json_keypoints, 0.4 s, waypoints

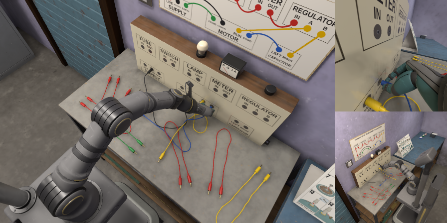R 661 -134 876, 63 1 -78, 2 -100 1, 1, tips 15 29 105, 17 47 106, 6 38 53. Base. Camera 144 -317 1739, 39 32 -86, 63 -78 0
{"arm": {"points": [585.5, -135.1, 969.5, 660.4, -123.9, 875.9, 660.8, -144.7, 876.0], "thumb": [14.6, 29.0, 104.7], "index": [16.9, 47.0, 105.7], "middle": [5.8, 37.9, 52.9]}, "base": [0.0, 0.0, 0.000]}

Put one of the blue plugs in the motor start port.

{"arm": {"points": [581.9, -132.6, 968.1, 656.7, -121.1, 874.3, 656.9, -143.7, 874.4], "thumb": [13.7, 27.0, 104.7], "index": [15.9, 47.6, 105.7]}, "base": [0.2, 0.0, 0.000]}
